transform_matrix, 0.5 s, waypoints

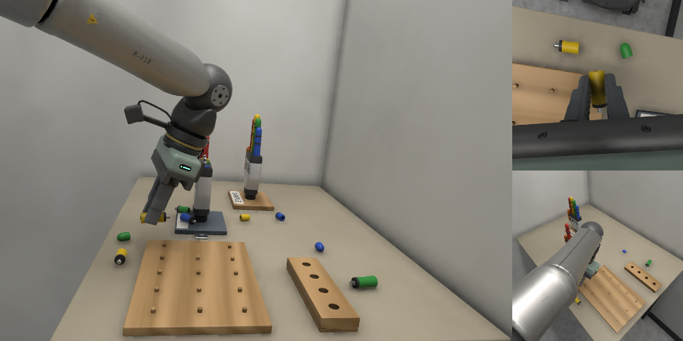R 518 -56 67, -35 3 -94, -26 96 13, 15. Base. Camera 577 -678 281, 17 96 -20, 98 -15 10
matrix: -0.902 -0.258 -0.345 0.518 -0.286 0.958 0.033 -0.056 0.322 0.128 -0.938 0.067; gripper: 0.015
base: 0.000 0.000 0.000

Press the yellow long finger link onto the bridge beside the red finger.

matrix: -0.771 -0.514 -0.376 0.554 -0.636 0.654 0.410 -0.046 0.036 0.555 -0.831 0.122; gripper: 0.000
